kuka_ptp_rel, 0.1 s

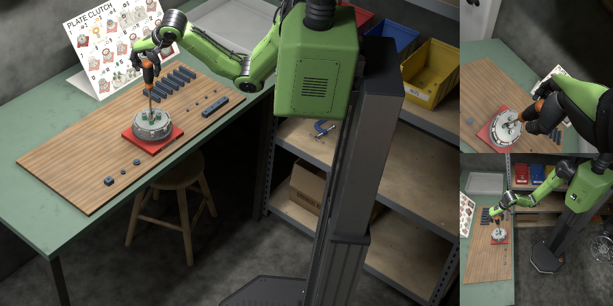R joints 18 21 117 -104 25, 509 -304 1162, -5 -8 -100, 88 -47 0, 49, tips 15 15 124, 24 79 125, 6 78 125, -10 40 66. Torso joints 933. Base. Camera 177 1252 2317, 3 -73 -69, -100 -8 4

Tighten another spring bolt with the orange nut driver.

GRIP(48.6)
